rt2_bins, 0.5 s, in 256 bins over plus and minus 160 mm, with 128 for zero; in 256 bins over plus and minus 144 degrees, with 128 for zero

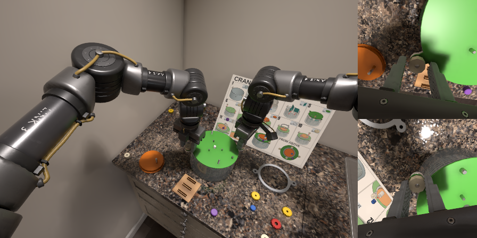R 585 -184 126, 0 0 -100, -79 61 0, 24. L 548 29 125, 0 0 -100, -48 -88 0, 36. Base. Camera 132 11 672, 72 9 -69, 13 -99 0

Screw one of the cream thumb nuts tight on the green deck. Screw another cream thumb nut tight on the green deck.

0 128 128 128 128 128 128 254 128 128 128 128 128 131 254 128 128 128
